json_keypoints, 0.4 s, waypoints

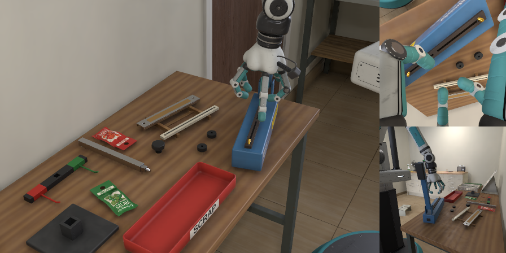R 362 304 143, 10 10 -99, 84 52 14, 48, tips 0 -32 132, 110 -35 132, 19 26 132, -19 26 133, -112 -37 129. Base. Camera -346 1079 731, 66 -52 -54, -63 -78 -3
{"arm": {"points": [349.7, 292.2, 261.9, 333.1, 286.5, 138.4, 390.5, 321.9, 147.8], "thumb": [0.0, -32.2, 132.3], "index": [109.9, -35.3, 132.0], "middle": [19.2, 25.7, 132.3], "ring": [-18.7, 25.9, 132.7], "little": [-112.4, -36.6, 129.5]}, "base": [0.0, 0.0, 0.000]}

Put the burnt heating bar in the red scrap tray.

{"arm": {"points": [344.4, 294.8, 254.0, 316.5, 275.9, 133.9, 373.1, 313.7, 134.1], "thumb": [0.0, -31.7, 132.2], "index": [113.5, -36.5, 128.4], "middle": [18.7, 25.4, 132.1], "ring": [-18.8, 25.9, 132.6], "little": [-112.0, -36.2, 129.8]}}
